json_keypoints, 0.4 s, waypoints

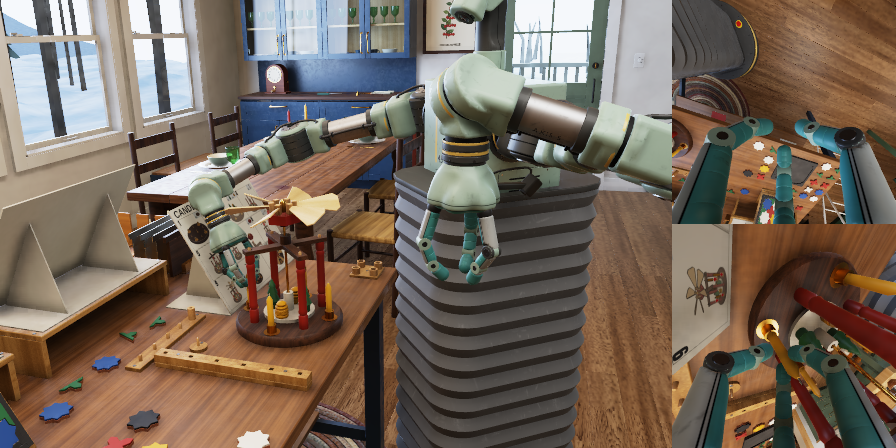R 519 -258 102, -30 39 -87, -53 69 49, 18, tips 0 -23 147, 13 7 148, -12 6 148. L 327 443 359, 1 0 -100, -27 96 -1, 30, tips 0 23 147, 20 -11 146, -20 -11 147. Base. Camera 716 1132 672, -28 -91 -30, -95 31 -3
{"right": {"points": [555.2, -303.9, 206.6, 528.6, -270.8, 92.8, 508.6, -244.5, 111.4], "thumb": [0.0, -22.9, 146.8], "index": [12.8, 6.6, 147.8], "middle": [-12.0, 6.2, 147.5]}, "left": {"points": [325.5, 443.7, 479.0, 319.7, 467.5, 358.9, 333.3, 419.0, 359.2], "thumb": [0.0, 23.1, 146.5], "index": [20.3, -11.1, 146.3], "middle": [-20.3, -11.3, 146.7]}, "base": [0.0, 0.0, 0.000]}

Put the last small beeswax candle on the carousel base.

{"right": {"points": [554.5, -304.4, 196.9, 523.8, -266.1, 86.8, 511.9, -250.4, 97.9], "index": [3.0, 5.8, 143.7], "middle": [-2.3, 4.6, 143.6]}, "left": {"points": [325.4, 443.7, 479.1, 319.6, 467.5, 358.9, 333.2, 418.9, 359.2], "thumb": [0.0, 23.9, 146.5], "index": [20.9, -11.6, 147.1], "middle": [-20.3, -11.4, 146.6]}, "base": [0.0, 0.1, 0.000]}
